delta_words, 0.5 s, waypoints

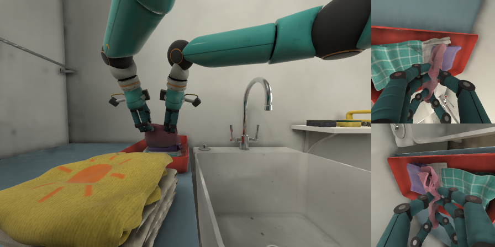R -56 35 455, -19 84 51, -3 51 -86, 1, tips 0 -6 145, 12 16 143, -12 9 149. L -137 33 457, 18 84 52, -6 -52 86, 3, tips 0 9 145, 12 -11 145, -12 -10 147. Base. Head -3 3. Camera 157, 0 5 100, 100 0 0

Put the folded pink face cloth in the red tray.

R left 3 down 21 near 30 tipaway 2 close 1t500528482i500492497m500469484 L left 2 down 20 near 29 tipaway 1 close 3t500472483i500519491m500525488 B500500500 E501501
